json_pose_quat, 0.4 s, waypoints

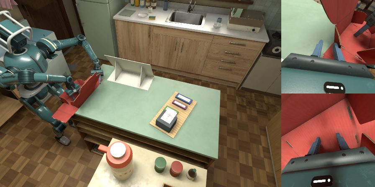R 407 9 876, 13 -1 -99, -26 -96 -2, 52. L 488 215 901, 42 -80 -43, -88 -47 0, 34. Base. Camera 1269 -648 1945, -26 62 -74, 93 37 -1
{"right": {"position": [0.407, 0.009, 0.876], "rotation": [0.002, -0.989, 0.132, -0.068], "gripper": 0.052}, "left": {"position": [0.488, 0.215, 0.901], "rotation": [0.275, 0.724, -0.437, 0.457], "gripper": 0.034}, "base": [0.000, 0.000, 0.000]}

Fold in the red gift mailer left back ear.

{"right": {"position": [0.407, 0.009, 0.868], "rotation": [0.010, -0.989, 0.133, -0.067]}, "left": {"position": [0.490, 0.191, 0.898], "rotation": [0.342, 0.659, -0.475, 0.472], "gripper": 0.075}}
